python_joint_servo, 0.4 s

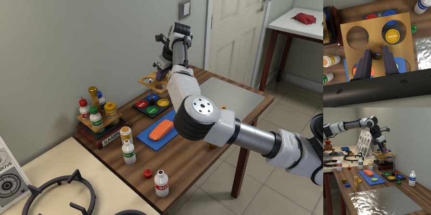R joints -36 110 80 88 -89 -84 129, 858 -106 206, 43 -2 -90, -6 -100 -1, 22. Torso joints 588. Base. Camera 300 578 735, 50 -61 -62, -80 -60 -5
arm.servo_j([-0.626, 1.915, 1.404, 1.534, -1.558, -1.465, 2.253])
arm.gripper.move(0.022)
torso.move(0.588)
base.move(0.000, 0.000, 0.000)

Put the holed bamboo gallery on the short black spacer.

arm.servo_j([-0.416, 1.907, 1.473, 1.273, -1.513, -1.464, 2.287])
arm.gripper.move(0.012)
